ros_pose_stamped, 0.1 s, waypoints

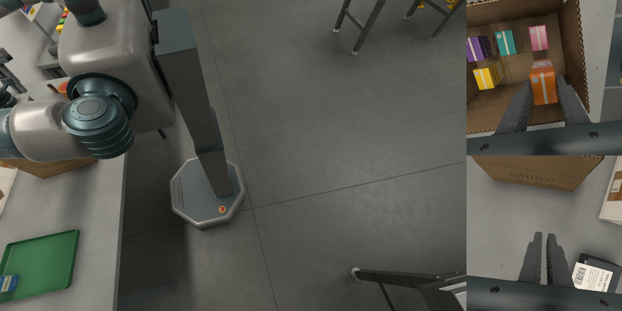R 667 -362 248, -3 26 -96, 99 10 0, 8. L 516 -102 210, -1 0 -100, -100 -9 1, 38. Base. Camera -153 550 840, -7 -48 -88, -97 24 -5
right_pose: {position: {x: 0.6668, y: -0.3622, z: 0.2481}, orientation: {x: -0.664, y: -0.736, z: -0.088, w: 0.100}}
right_gripper: {position: 0.0084}
left_pose: {position: {x: 0.5161, y: -0.1019, z: 0.2103}, orientation: {x: 0.739, y: -0.674, z: -0.004, w: 0.001}}
left_gripper: {position: 0.0378}
base: {forward: 0.0000, left: 0.0000, turn_left: 0.000}

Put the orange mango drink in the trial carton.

right_pose: {position: {x: 0.6666, y: -0.3628, z: 0.2481}, orientation: {x: -0.664, y: -0.736, z: -0.088, w: 0.100}}
left_pose: {position: {x: 0.5159, y: -0.1010, z: 0.1103}, orientation: {x: 0.735, y: -0.678, z: -0.001, w: 0.003}}
left_gripper: {position: 0.0327}
